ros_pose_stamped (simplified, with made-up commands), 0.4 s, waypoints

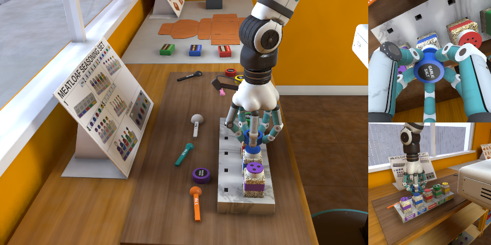R 457 186 159, 0 0 -100, -98 -21 0, 40, tips 0 -28 146, 26 -9 146, 16 22 145, -16 23 146, -27 -9 146. Base. Camera 539 927 660, 10 -84 -53, -100 -9 -4
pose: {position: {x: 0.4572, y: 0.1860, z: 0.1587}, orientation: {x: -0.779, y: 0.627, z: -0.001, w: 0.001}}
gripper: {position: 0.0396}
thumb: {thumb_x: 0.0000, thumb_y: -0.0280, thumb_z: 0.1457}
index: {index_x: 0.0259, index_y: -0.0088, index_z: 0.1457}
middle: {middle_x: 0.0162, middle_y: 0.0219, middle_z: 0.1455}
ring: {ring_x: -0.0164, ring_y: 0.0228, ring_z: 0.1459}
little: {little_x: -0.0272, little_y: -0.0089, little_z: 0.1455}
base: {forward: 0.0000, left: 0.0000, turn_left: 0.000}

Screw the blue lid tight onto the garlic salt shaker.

pose: {position: {x: 0.4558, y: 0.1848, z: 0.1467}, orientation: {x: -0.779, y: 0.627, z: -0.001, w: 0.001}}
gripper: {position: 0.0250}
thumb: {thumb_x: 0.0000, thumb_y: -0.0163, thumb_z: 0.1408}
index: {index_x: 0.0109, index_y: -0.0028, index_z: 0.1387}
middle: {middle_x: 0.0063, middle_y: 0.0090, middle_z: 0.1385}
ring: {ring_x: -0.0056, ring_y: 0.0080, ring_z: 0.1372}
little: {little_x: -0.0112, little_y: -0.0030, little_z: 0.1385}
base: {forward: -0.0001, left: 0.0001, turn_left: 0.000}
